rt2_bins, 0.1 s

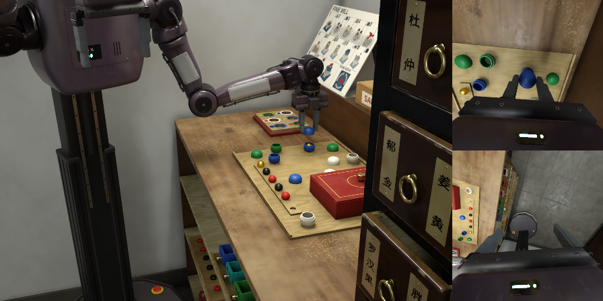R 523 -125 1341, 0 0 -100, 0 -100 0, 110. L 302 624 950, 0 0 -100, 38 92 0, 37. Base. Camera 1365 -494 1521, -74 54 -39, 60 80 -4

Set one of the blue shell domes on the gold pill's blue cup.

0 128 128 128 128 128 128 0 129 128 127 128 128 128 174 128 128 128
